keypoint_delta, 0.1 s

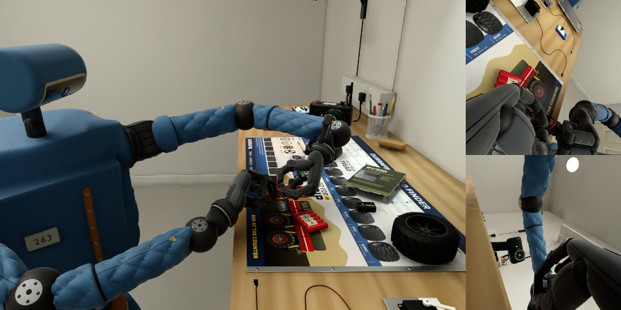R 80 369 696, 89 26 38, -6 -76 65, 10, tips 12 28 123, 25 65 125, 6 45 63, -14 42 57. L 96 353 682, -98 19 -12, -21 -62 75, 0, tips 17 -36 108, 25 -54 109, 6 -45 64, -14 -42 56. Camera 1333, -1 37 93, 100 3 0

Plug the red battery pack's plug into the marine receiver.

R500500500500492506501507493t507524492i498475490m500500500r500499501 L497507501498488495498489496t501492496i499507495m500500500r500500500
